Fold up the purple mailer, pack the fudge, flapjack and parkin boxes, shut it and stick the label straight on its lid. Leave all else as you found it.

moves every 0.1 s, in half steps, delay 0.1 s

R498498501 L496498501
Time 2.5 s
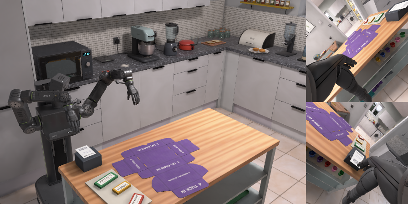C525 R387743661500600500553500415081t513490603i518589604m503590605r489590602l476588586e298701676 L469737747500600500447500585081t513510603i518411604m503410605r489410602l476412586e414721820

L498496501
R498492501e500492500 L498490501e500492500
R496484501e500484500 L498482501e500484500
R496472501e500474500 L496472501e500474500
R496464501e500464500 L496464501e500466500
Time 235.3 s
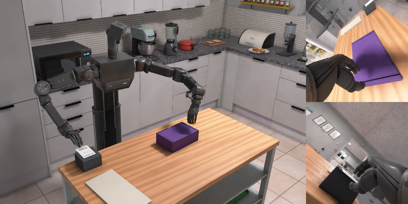C525 R398760638551556435534417456024t513521604i518557605m503558605r489558602l477560592e330694698 L570747696507599513546486588030t512482605i518439606m504439606r489439602l477437592e555697779

hold
hold
Rt500501500i500497500m500498500r500497500l500497500
R501498502t500504500i500495500m500496500r500495500l500495500
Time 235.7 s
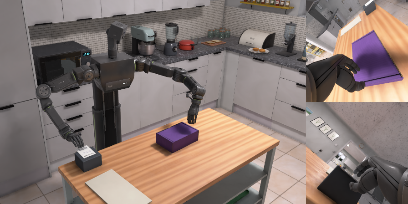C525 R400762635552553433532415458024t513521604i518557605m503557605r489558602l477560592e331700699 L570747696507599513546486588030t512482605i518439606m504439606r489439602l477437592e555697779

Ri500494500m500496500r500495500l500495500
Rt500504500i500494500m500495500r500495500l500495500
Rt500503500i500494500m500495500r500495500l500495500
Rt500503500i500494499m500495500r500495500l500495500
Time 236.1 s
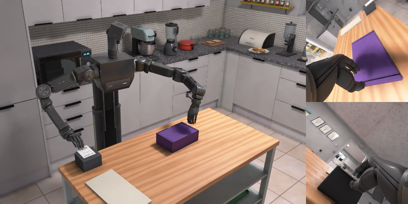C525 R400761635552553433533415458013t513525604i518550606m503552605r489552602l477554592e331700699 L570747696507599513546486588030t512482605i518439606m504439606r489439602l477437592e555697779

Rt499503500i500494499m500495500r500495500l500495500
Rt499503500i500495500m500495500r500495500l500495500
Rt500504500i500501500m500495500r500495500l500495500
Rt500504500m500495500r500496500l500496500
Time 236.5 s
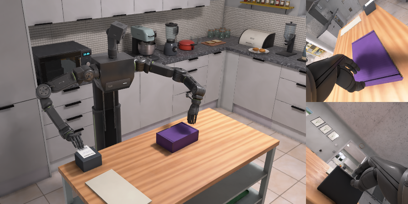C525 R400761635552553433533415458004t512529604i518545606m503546605r489545602l477547592e331700699 L570747696507599513546486588030t512482605i518439606m504439606r489439602l477437592e555697779

Rt500504500i500501499m500500499
Rt500505500m500500499
hold
Rt501506498i500498499m500496499r501497499l500497500
Rt501511495i499495498m500494498r501496498
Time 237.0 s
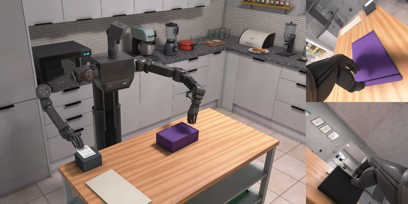C525 R400761636552553433533415458003t512531605i518547605m503546605r489544603l477544592e331700699 L570747696507599513546486588030t512482605i518439606m504439606r489439602l477437592e555697779

Rt502515494i499493498m501493498
hold
Rt501513495i500495498m501493497
R497498503r501496498
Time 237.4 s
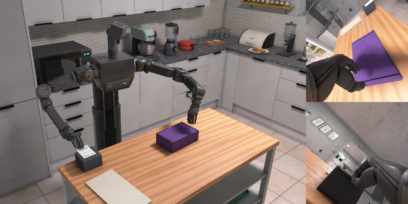C525 R400761635552553433533415459000t513533604i517544605m503546606r489543603l477541592e331700699 L570747696507599513546486588030t512482605i518439606m504439606r489439602l477437592e555697779

R494476508
R489446514
R485412519t501511496
R486390523
